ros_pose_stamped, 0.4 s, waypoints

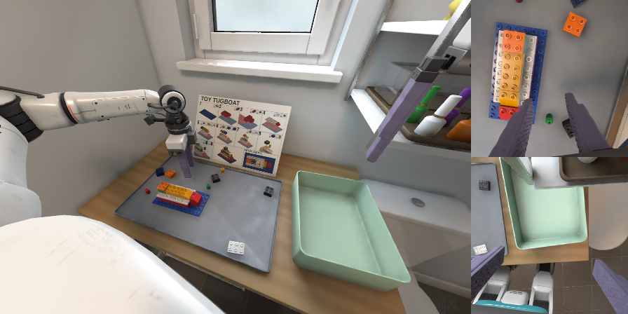R 426 -112 359, 0 0 -100, 0 -100 0, 128. L 409 409 105, -1 0 -100, 85 53 0, 46. Base. Head 31 40. Camera 142 44 514, 65 40 -64, 52 -85 0
right_pose: {position: {x: 0.4262, y: -0.1117, z: 0.3587}, orientation: {x: 1.000, y: 0.000, z: 0.000, w: 0.000}}
right_gripper: {position: 0.1280}
left_pose: {position: {x: 0.4089, y: 0.4086, z: 0.1049}, orientation: {x: -0.484, y: -0.875, z: -0.001, w: 0.004}}
left_gripper: {position: 0.0458}
base: {forward: 0.0000, left: 0.0000, turn_left: 0.000}
head: {pan: 0.549, tilt: 0.699}

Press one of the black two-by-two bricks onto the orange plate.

right_pose: {position: {x: 0.4261, y: -0.1116, z: 0.3587}, orientation: {x: 1.000, y: 0.000, z: 0.000, w: 0.000}}
left_pose: {position: {x: 0.4814, y: 0.3591, z: 0.0689}, orientation: {x: -0.330, y: -0.944, z: 0.000, w: -0.002}}
base: {forward: -0.0001, left: -0.0002, turn_left: 0.000}
